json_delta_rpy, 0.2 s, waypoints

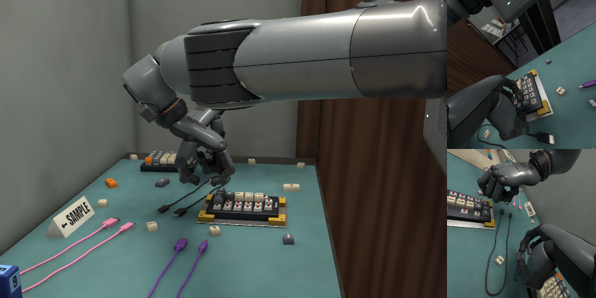R 562 -284 58, 1 0 -100, 55 84 1, 5, tips 17 30 107, 25 59 109, 6 44 66, -13 42 59. L 501 -110 58, 1 1 -100, 93 38 1, 9, tips 17 -29 108, 26 -64 109, 6 -44 75, -13 -40 66. Camera 243 672 348, 26 -93 -26, -96 -27 0

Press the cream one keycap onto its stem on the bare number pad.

{"right": {"position": {"x": -37.1, "y": 51.3, "z": -0.1}, "rotation": {"roll": 0.4, "pitch": 0.7, "yaw": 10.8}, "grip": 0.00, "thumb": {"thumb_x": 0.7, "thumb_y": 4.4, "thumb_z": -1.6}, "index": {"index_x": 0.0, "index_y": -3.0, "index_z": -1.9}, "middle": {"middle_x": 0.0, "middle_y": 0.0, "middle_z": 0.7}, "ring": {"ring_x": 0.1, "ring_y": -0.4, "ring_z": 0.2}}, "left": {"position": {"x": 23.7, "y": 31.8, "z": 0.7}, "rotation": {"roll": 0.1, "pitch": 0.1, "yaw": 8.7}, "thumb": {"thumb_x": 0.4, "thumb_y": 0.1, "thumb_z": 0.0}, "index": {"index_x": -0.2, "index_y": 0.2, "index_z": 0.1}, "middle": {"middle_x": 0.0, "middle_y": 0.0, "middle_z": 0.1}, "ring": {"ring_x": -0.1, "ring_y": 0.0, "ring_z": 0.1}}}
